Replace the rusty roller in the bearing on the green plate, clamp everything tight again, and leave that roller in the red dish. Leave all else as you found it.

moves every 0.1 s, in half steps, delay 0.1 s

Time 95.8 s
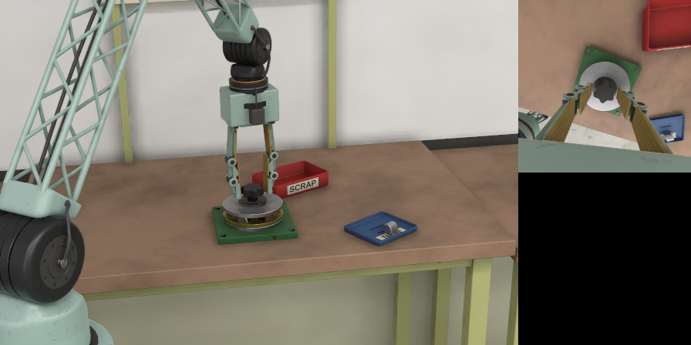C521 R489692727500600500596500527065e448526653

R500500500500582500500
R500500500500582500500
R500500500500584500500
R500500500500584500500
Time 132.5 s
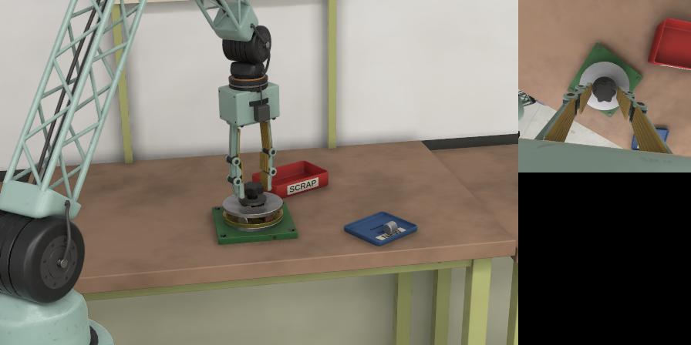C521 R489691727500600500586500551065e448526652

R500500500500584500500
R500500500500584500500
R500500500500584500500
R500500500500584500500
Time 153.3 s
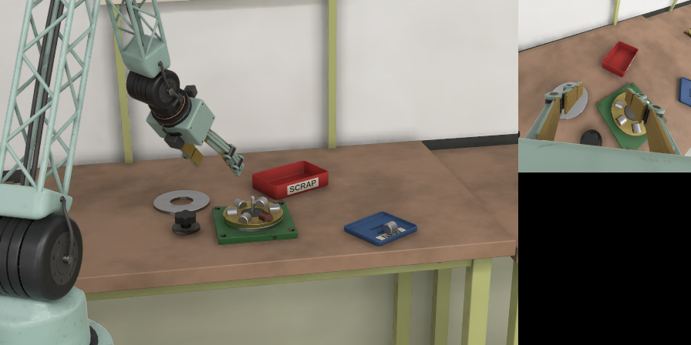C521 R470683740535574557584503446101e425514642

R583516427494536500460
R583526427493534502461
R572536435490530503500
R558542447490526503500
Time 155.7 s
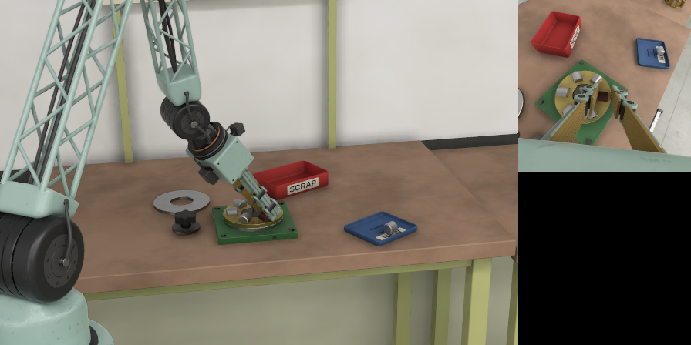C521 R497702716548580536560500420033e440523652

hold
hold
hold
R500500500500500500490
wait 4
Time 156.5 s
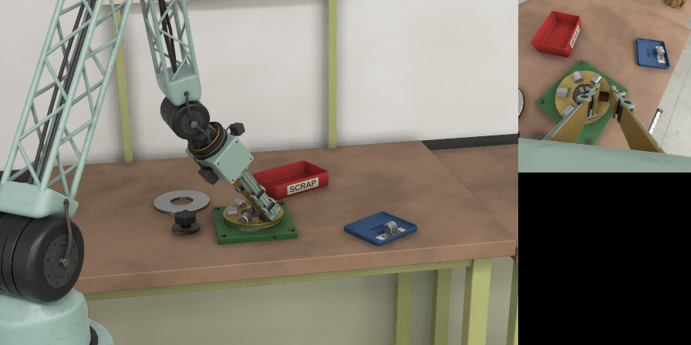C521 R497702716548580536560500420025e440523652

hold
hold
hold
R500480500
R501460503
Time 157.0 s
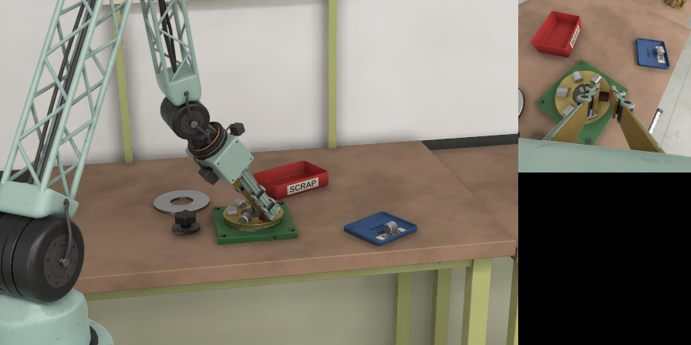C521 R497702716548580536560500420024e440523652

R501446513503500497500
R507446533507502494500
R513450563506506489500
R519456586507508488500
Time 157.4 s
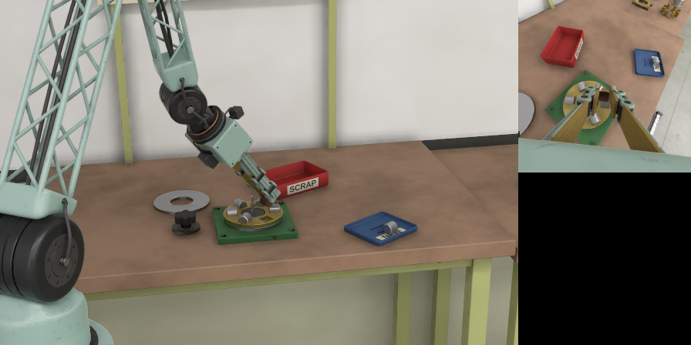C521 R498691721551578538559501419024e436518646

R521470602505510487500
R524478607505512487500
R523486609505514487500
R524492612504516489500
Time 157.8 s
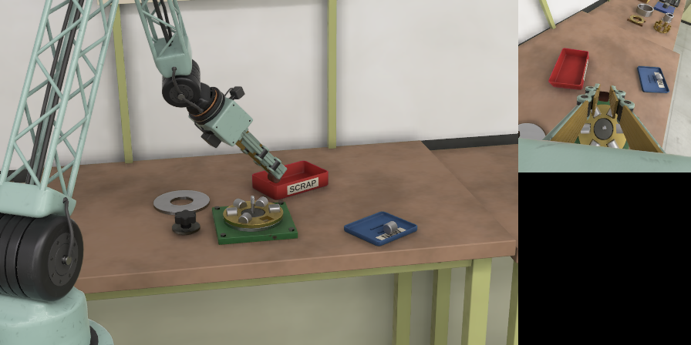C521 R503685742559573534552498415024e432522653

R524500612503518493500
R523504609503518497500
R525510610504518500500
R526516608504516501500
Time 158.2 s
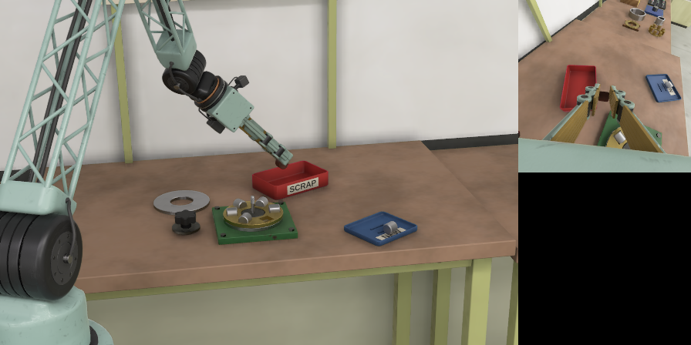C521 R507686765565572525539497408024e431533669

R523522598506512502500
R521528585506508502500
R516526559506504500500
R511524538504502500500
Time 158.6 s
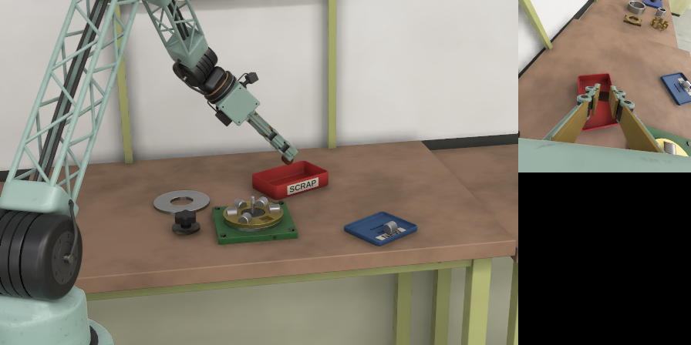C521 R511691784565574519530498405024e433547683

R506512517
hold
hold
hold
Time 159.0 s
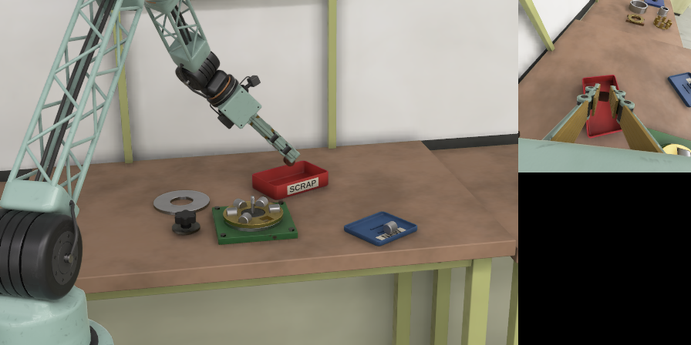C521 R512693788565573520529500404024e434552687

R501520498
R501540498
R502550501
R500546500
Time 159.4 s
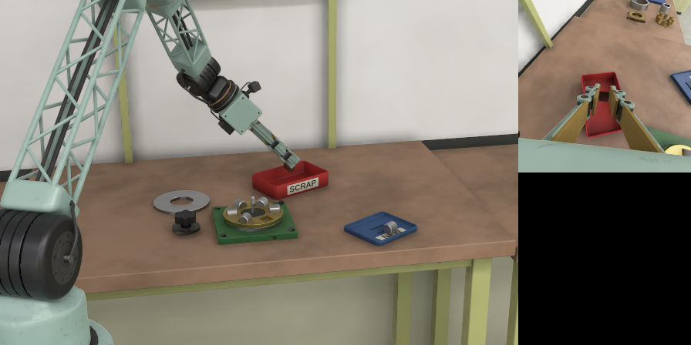C521 R512697788565574520529500404024e434553689

R498540499
R500538500
R500524500
R500512500502500501510
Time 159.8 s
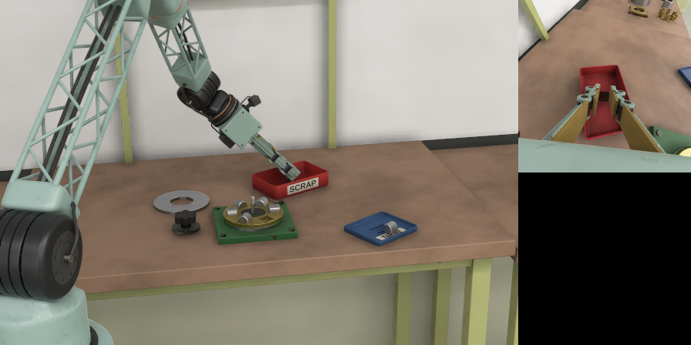C521 R512707788565573520529500404024e435559693

R500502500500500500508
hold
R500500500499500502500
hold
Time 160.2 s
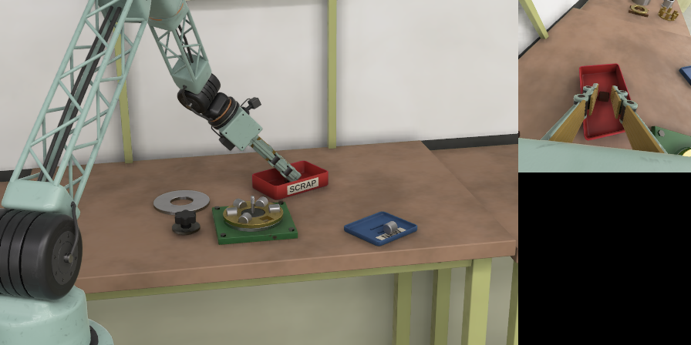C521 R512708788565573520529500404033e435559693

hold
hold
hold
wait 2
R500488500
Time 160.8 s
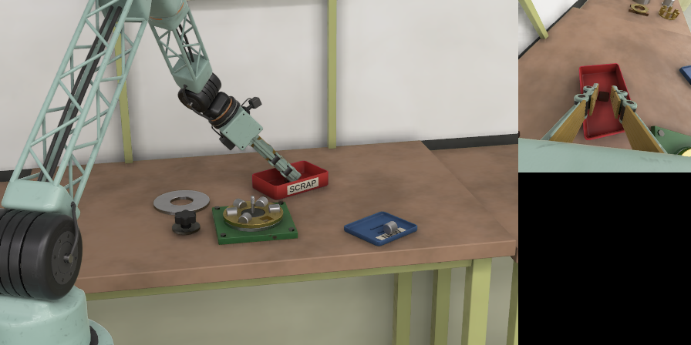C521 R512707788565574520529500404033e436559693

R500476500
R500464500
R501462498
R509458486503504499500
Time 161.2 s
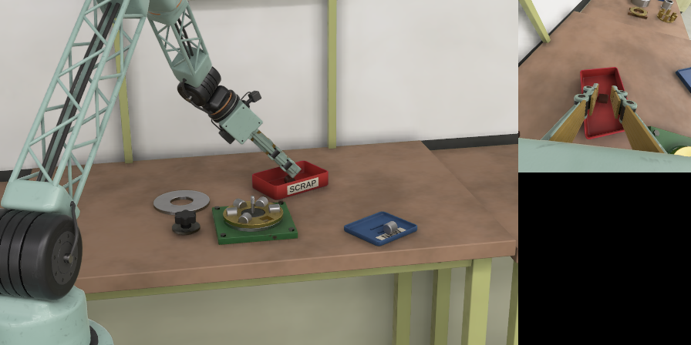C521 R512702788565574520529500404033e435557691

R522456470503510499500
R541460447502518501500
R555466429502524501500
R562476414500530500500
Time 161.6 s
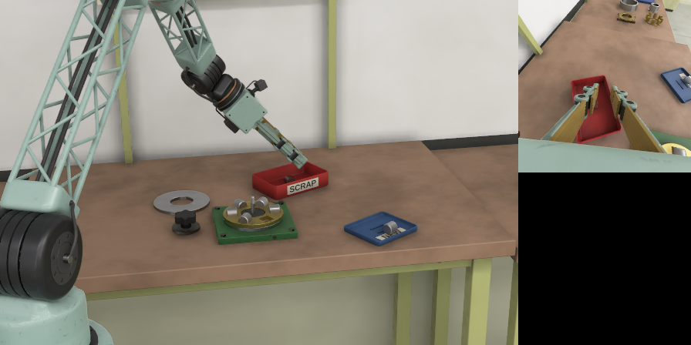C521 R518693780566573516521502402033e436551686

R564482411499532502500
R565488411497534501500
R568490410497538501500
R565498411498540499500
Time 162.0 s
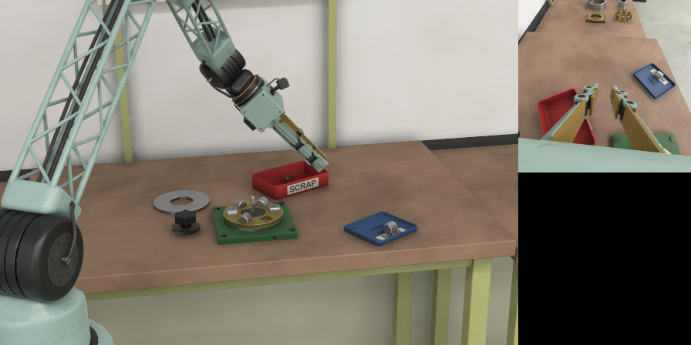C521 R532690761567574501499503400033e443547680

R565500411498540499503
R566502410498540499500
R565506411499540502504
R565508411497540501500
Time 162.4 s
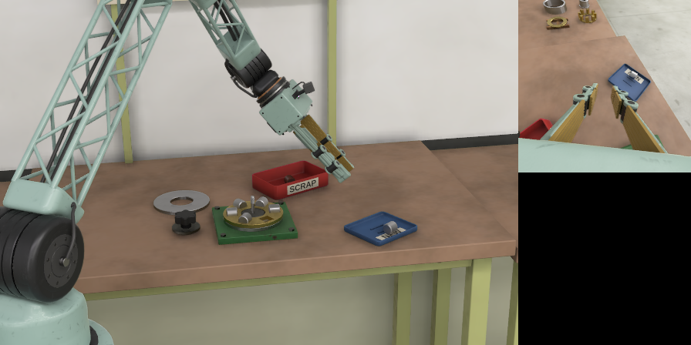C521 R545690742564575483471503404037e452548677

R565510411497538501500
R565516413497538501500
R563518413497536501500
R558524421497530501500
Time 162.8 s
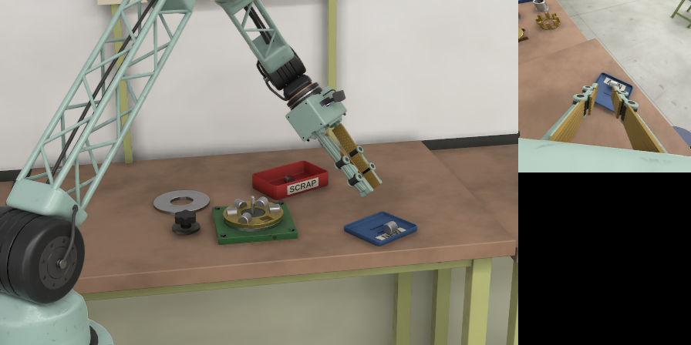C521 R559692723555576466446502416037e463551675

R547526432497524501500
R533524453496518500500
R521522472496510499500
R509512488498504499500
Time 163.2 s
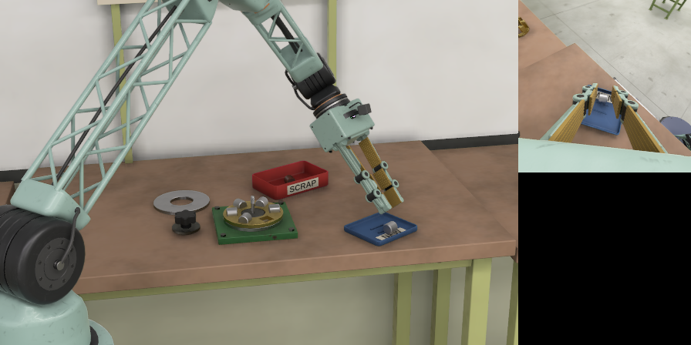C521 R568698711548577457433500426037e474557673

R502502494
hold
hold
hold
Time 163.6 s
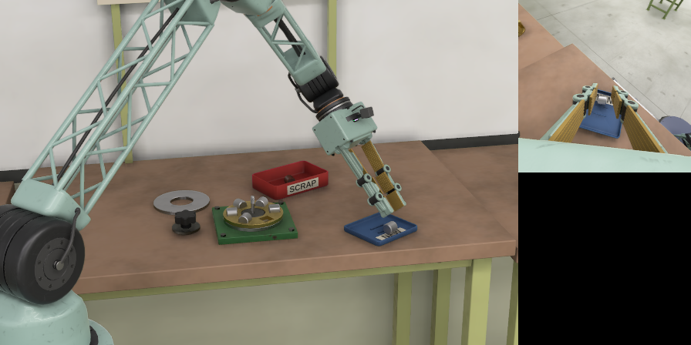C521 R569698710547576456432500426037e476558673

R502520501500504500500
R502538501500506500500
R504546501
R499534502
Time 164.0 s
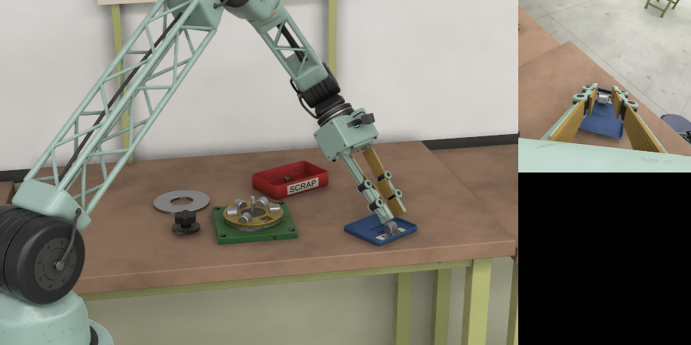C521 R569704710546576455430500428037e477561675

R499520502
R500512500
hold
R500498500500500500500
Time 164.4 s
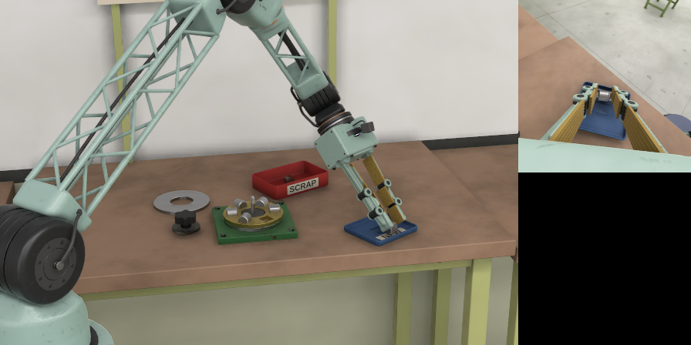C521 R569708710546576455430500428037e479565677

hold
R500500500500500500480
hold
hold
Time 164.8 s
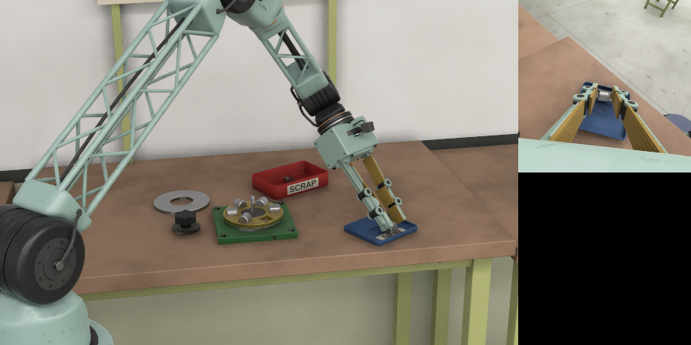C521 R569707710546576455430500428036e478565677

hold
hold
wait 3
R500484500
R500468500
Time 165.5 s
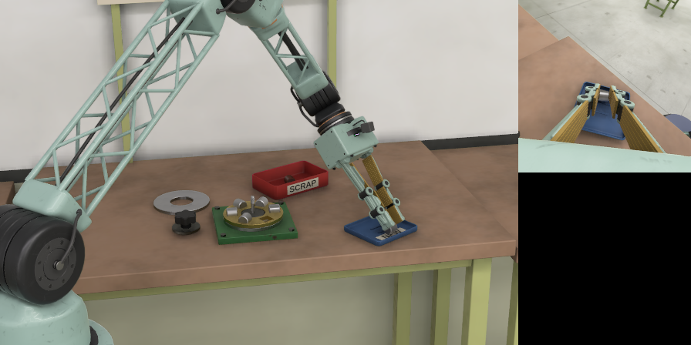C521 R569707710546576455430500428025e479564677

R493450502501494496500
R484444503500488494500
R461434502496476488500
R438434505492464486500
